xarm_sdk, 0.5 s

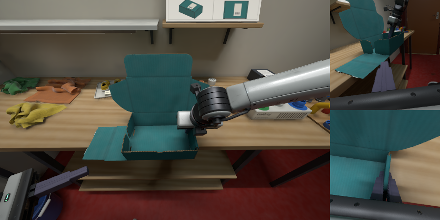R 468 -46 826, 43 7 -90, 16 -99 0, 8. L 254 287 823, 62 -78 -14, -78 -62 0, 0. Base. Head 8 42. Camera 152 11 1213, 74 10 -67, 14 -99 0
right.set_servo_cartesian([467.6, -46.2, 826.1, -180.0, -26.0, 9.1])
right.set_gripper_position(56)
left.set_servo_cartesian([254.4, 287.5, 822.5, -179.0, -82.2, -52.5])
left.set_gripper_position(0)
base.move(0.0, 0.0, 0.0)
head.move(8.0, 41.9)

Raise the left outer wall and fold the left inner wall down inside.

right.set_servo_cartesian([468.2, -46.1, 825.5, -179.9, -26.2, 9.0])
right.set_gripper_position(1)
left.set_servo_cartesian([293.7, 307.9, 785.1, -179.6, -81.2, -52.7])
